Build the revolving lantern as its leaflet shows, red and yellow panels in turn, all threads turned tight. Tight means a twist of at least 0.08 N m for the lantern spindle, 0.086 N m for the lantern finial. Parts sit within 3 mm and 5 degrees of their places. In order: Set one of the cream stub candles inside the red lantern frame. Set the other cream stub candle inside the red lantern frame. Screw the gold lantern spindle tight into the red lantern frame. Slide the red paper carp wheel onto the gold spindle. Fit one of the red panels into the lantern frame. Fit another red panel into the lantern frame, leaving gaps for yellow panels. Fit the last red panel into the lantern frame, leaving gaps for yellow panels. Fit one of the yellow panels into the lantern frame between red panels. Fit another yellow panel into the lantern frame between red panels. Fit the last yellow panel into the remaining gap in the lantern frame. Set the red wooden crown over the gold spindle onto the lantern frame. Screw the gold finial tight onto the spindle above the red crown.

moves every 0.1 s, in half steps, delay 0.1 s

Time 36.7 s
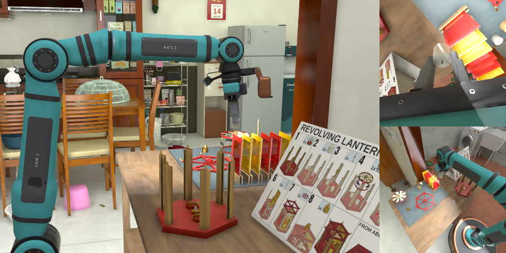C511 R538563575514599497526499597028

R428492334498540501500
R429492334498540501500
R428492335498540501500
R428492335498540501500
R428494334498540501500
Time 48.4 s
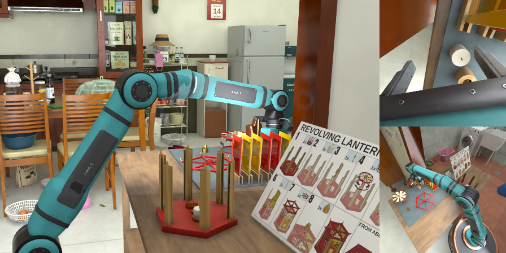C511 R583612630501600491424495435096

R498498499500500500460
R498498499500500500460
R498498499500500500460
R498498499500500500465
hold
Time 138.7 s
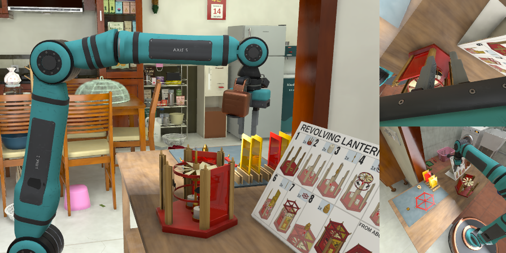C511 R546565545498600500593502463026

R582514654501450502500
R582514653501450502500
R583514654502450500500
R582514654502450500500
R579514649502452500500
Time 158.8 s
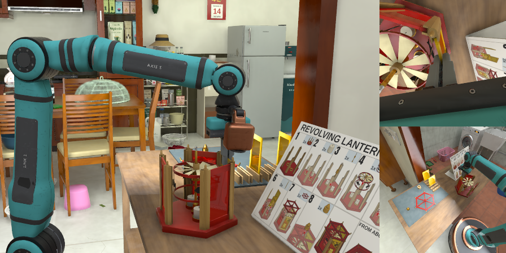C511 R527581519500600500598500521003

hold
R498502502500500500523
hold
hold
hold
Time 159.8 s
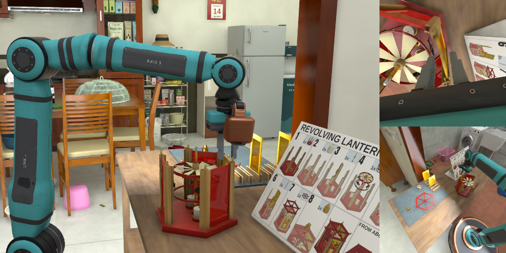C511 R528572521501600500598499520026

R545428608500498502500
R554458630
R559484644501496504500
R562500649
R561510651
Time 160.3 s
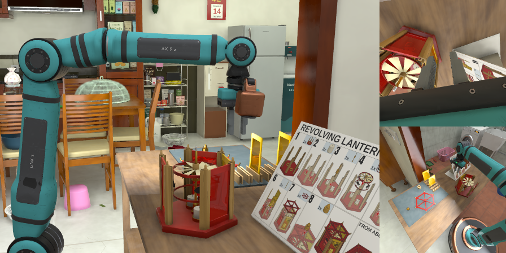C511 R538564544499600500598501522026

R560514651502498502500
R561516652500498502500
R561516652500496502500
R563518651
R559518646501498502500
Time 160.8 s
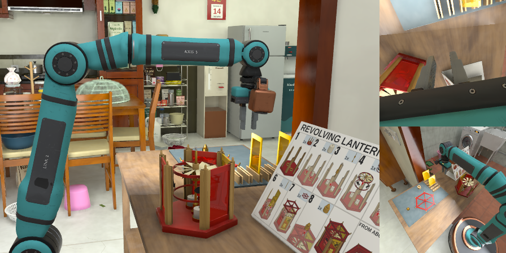C511 R550567573497600499597503524026

R556518640501498502500
R549526619
R538536594
R525538564
hold
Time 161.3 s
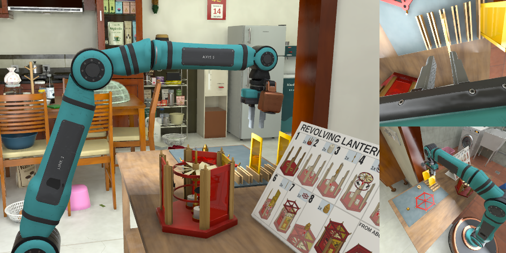C511 R560573595496600499597504525026

hold
hold
hold
hold
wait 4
R499518498
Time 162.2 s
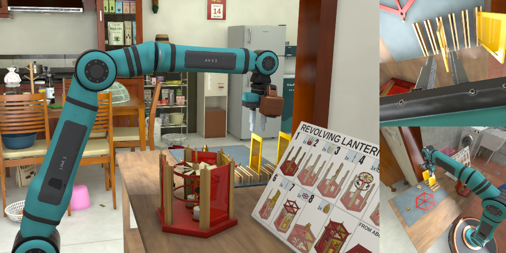C511 R560574597496600499597504525026

R499538498
R498552500
R498550500
R498534500
hold
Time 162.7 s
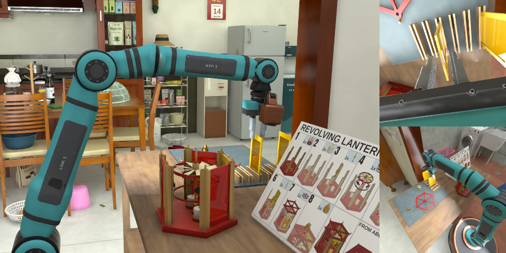C511 R560583596496600499597504525026

hold
hold
hold
R498498501500500500474
hold
hold
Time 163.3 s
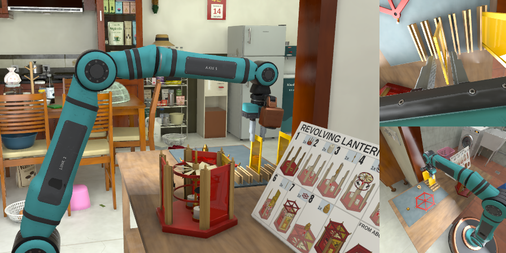C511 R560583596496600499597504525007

R498498500
R498492500
R500466500
R499432498
R490394489
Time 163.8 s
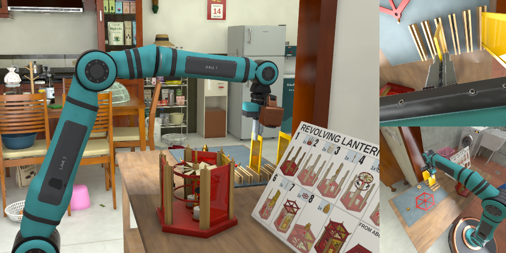C511 R561580596496600499597504525003

R477370476
R454366455500512498500
R432376435500524498500
R411392418500538498500
R399408405500548500500
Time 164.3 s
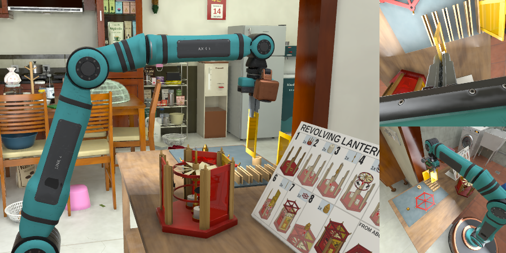C511 R552557588497600500599503515003

R392422400498554500500
R389432398498556500500
R388434396498556498500
R386436395498558498500
R385436393498558500500
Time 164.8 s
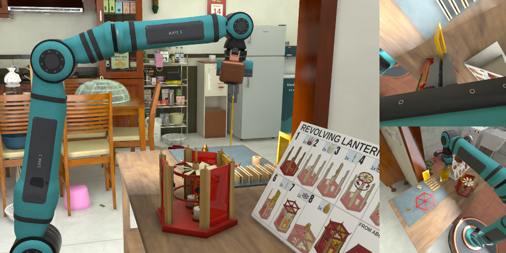C511 R532543568499600501598502479003

R385438392498558500500
R384438393498556501500
R384440395497556499500
R385444393497556499500
R384454393497556499500
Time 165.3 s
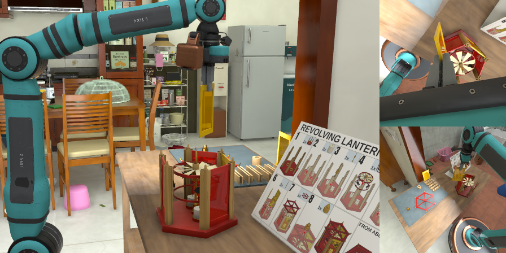C511 R510532548500600501583501444003

R389478396497548499500
R399506407497536500500
R424538431
R451556456500510500500
R475550477
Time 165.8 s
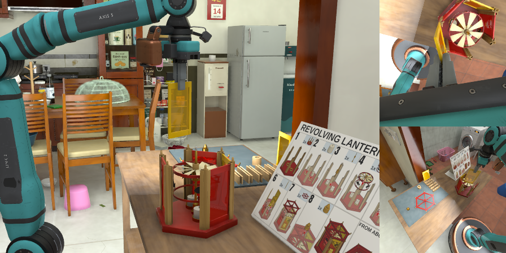C511 R493532532500600500568500427003

R490532490
hold
hold
hold
R497498500
hold
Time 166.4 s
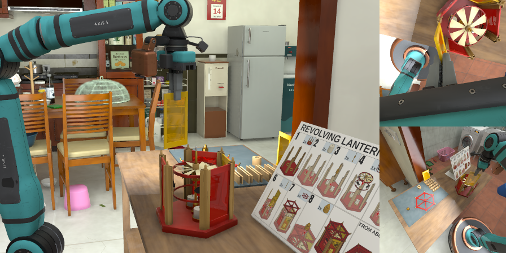C511 R492538530500600501567500426003

R497504500
R496510502499502501500
R496516502
R496516502
R497516500500500500500
R497514500
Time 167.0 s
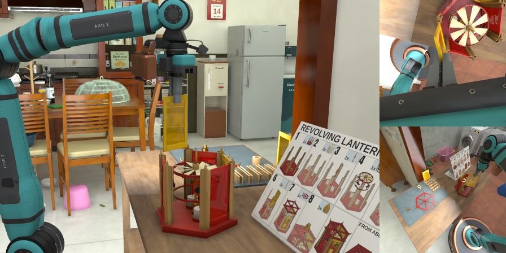C511 R491541531499600500567500425003

R497514500
R497512500
R497508500
hold
hold
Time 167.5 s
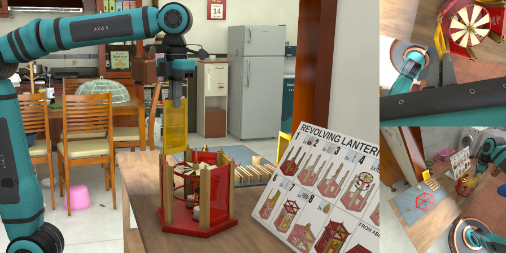C511 R491543531500600500567500426003

hold
R497526500
R497556500
R497588500
R499604499
R497614500
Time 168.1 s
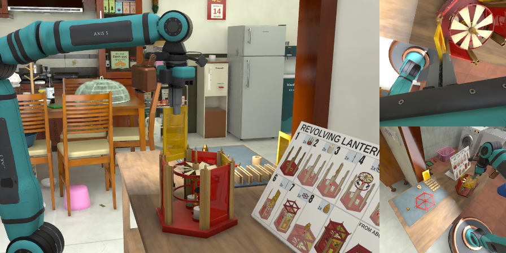C511 R491552531499600500567501426003

R497616500
R497614500
R497606500
R497590500
R499572499
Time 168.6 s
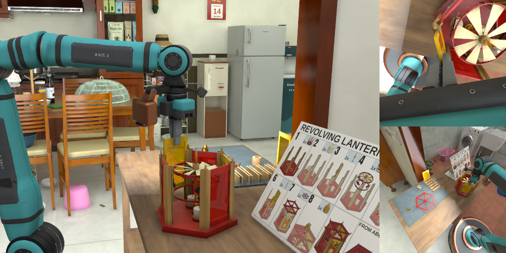C511 R491574531500600500567500426003

R497546500
hold
hold
hold
hold
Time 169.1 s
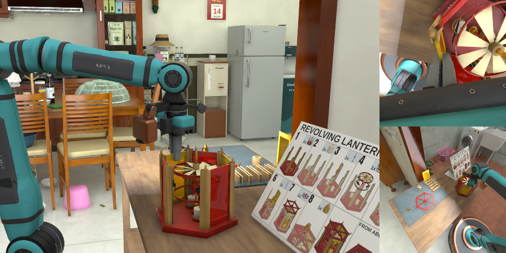C511 R491581531500600500567500426003

R499502499500500500523
hold
hold
hold
R499478501
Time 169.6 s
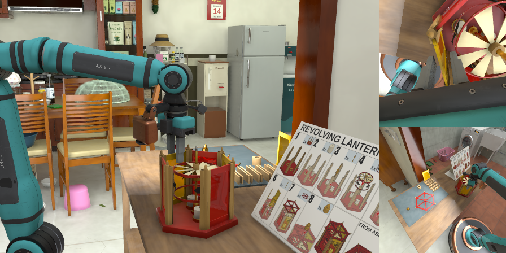C511 R491582530500600500567500426026

R500446503
R519422517500496500500
R550414540500488500500
R584430565500478500500
R612458586500466500500
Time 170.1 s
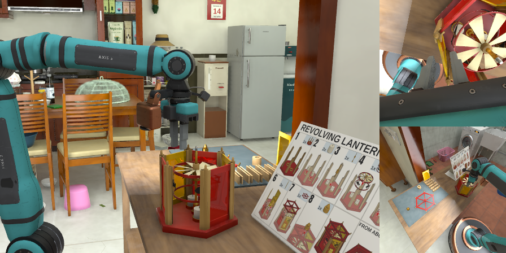C511 R497570535500600500570500429026

R625480599500460500500
R630494603501454499500
R633500605502454499500
R634504605502452499500
R634504607502452499500
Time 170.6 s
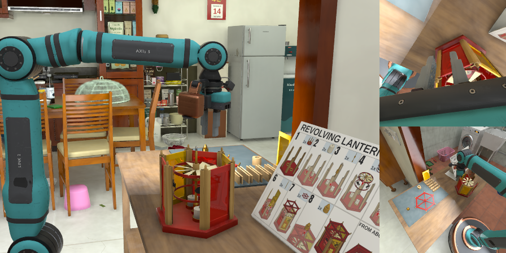C511 R522567554500600500587500451026

R634506606502452499500
R632504606502452499500
R634506606502452499500
R633504606501452497500
R634506606501452498500
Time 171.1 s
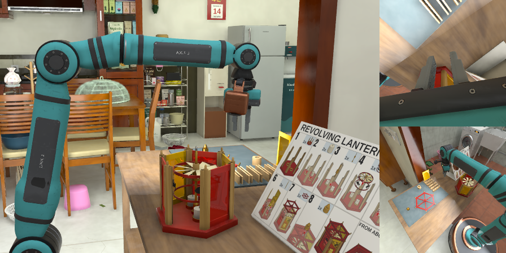C511 R548568574499600500598501481026

R633504605502452498500
R634504605502452500500
R630506603502454500500
R625508599502456498500
R608516586500464498500
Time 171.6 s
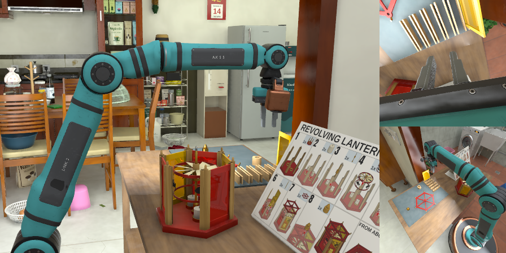C511 R573569593499600500599501513026

R586528568500474498500
R557532545500484500500
R531524525
hold
hold
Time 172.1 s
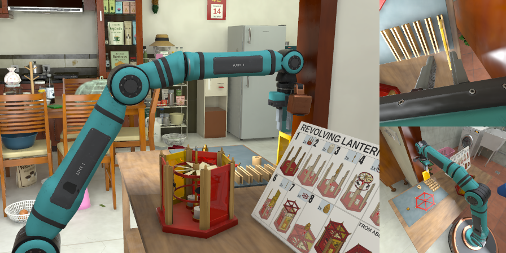C511 R585574603499600500597501525026

hold
hold
R500520500
R500538500501500498500
R499552502
R498550501
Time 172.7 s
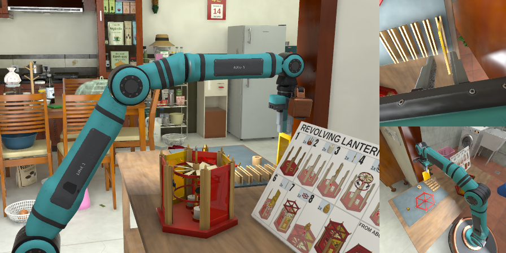C511 R586578603500600500597500525026

R498534501
hold
R498504499
hold
hold
R498498499500500500474
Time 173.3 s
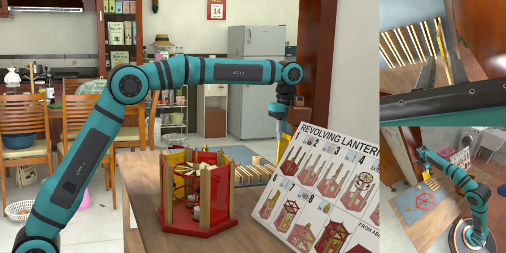C511 R586584603500600500597500525026

hold
hold
hold
R498492499
R498464499
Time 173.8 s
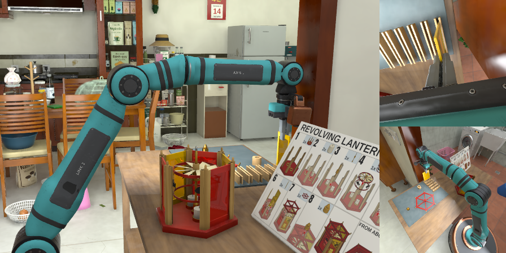C511 R586584603500600500597500525003

R497430497
R487392486
R473370468500498500500
R453370442500492500500
R432384418500482500500
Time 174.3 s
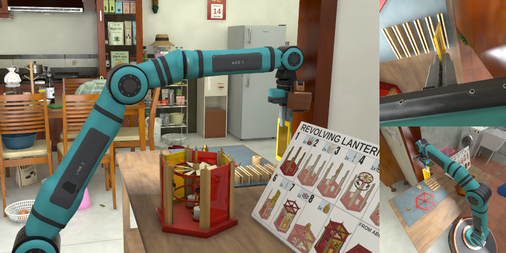C511 R583566599500600500597500526003

R416406397500474500500
R405424382500468500500
R400438378500464500500
R398448375500464500500
R396452373500462500500
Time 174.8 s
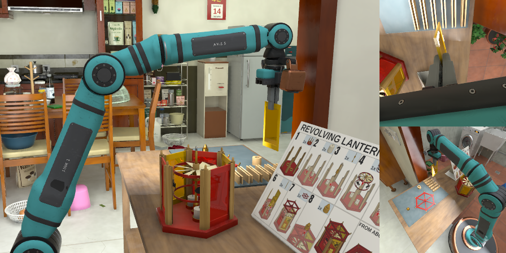C511 R566551578500600501590499545003

R397454372500464500500
R396454372500464500500
R396454372498464499500
R396452373497462500500
R396452373497462500500
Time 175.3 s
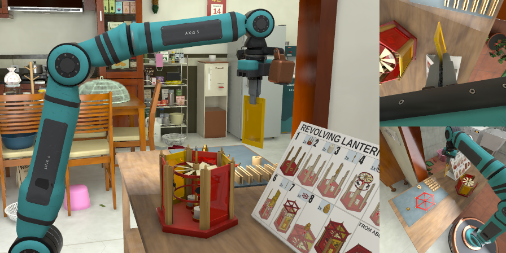C511 R549544556501600501578499563003

R396454373499462502500
R397454373500464500500
R395454374500464500500
R395452374499464498500
R395454374497462500500
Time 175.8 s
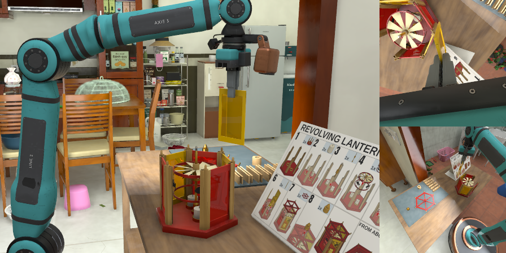C511 R527534529500600501558499582003

R396454372497462500500
R396460372498462501500
R397470372498464501500
R402494381498470501500
R411522395498478501500
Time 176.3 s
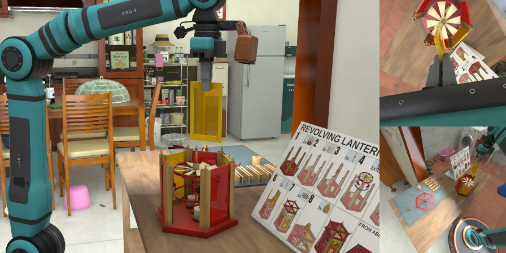C511 R508528504500600501536499593003

R434550422
R457564449
R479552475
R489530491
hold
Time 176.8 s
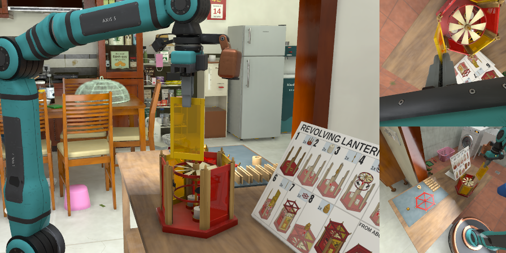C511 R499537494500600500531500595003

R496502499
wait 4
R497498503
hold
hold
R497502503
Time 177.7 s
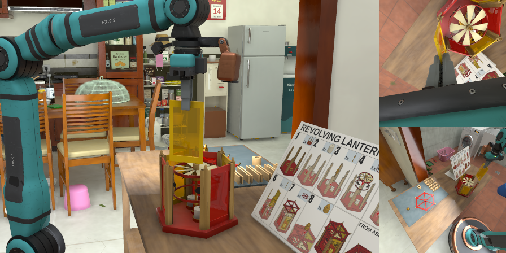C511 R499538494500600500531500595003

R497510505
R497514505
R497516503
R496516501
R496514501
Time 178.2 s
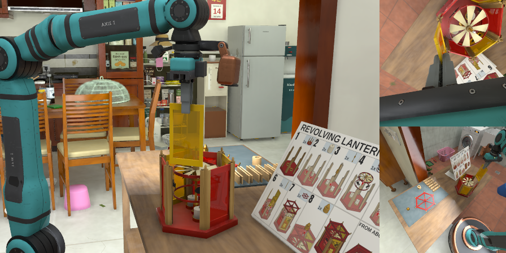C511 R499541494500600500531500595003

R496512501
R496512501
hold
hold
hold
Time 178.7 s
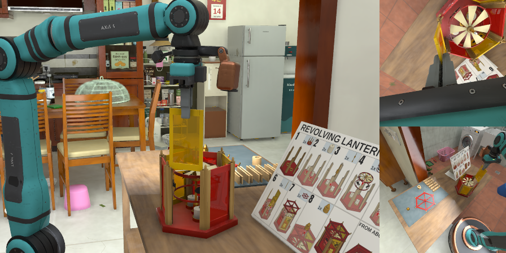C511 R499543494500600500531500595003

hold
R499526503
R499556503
R499586503
R496604501
R496612501
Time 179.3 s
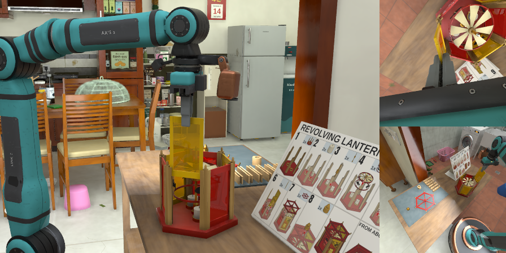C511 R499552494500600500531500595003

R496616501
R497614503
R499606503
R498590501
R498572501
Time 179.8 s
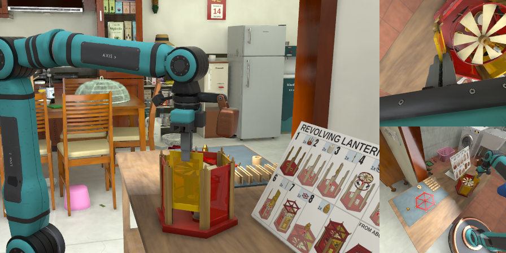C511 R499574494500600500531500595003

R496546501
hold
hold
hold
hold
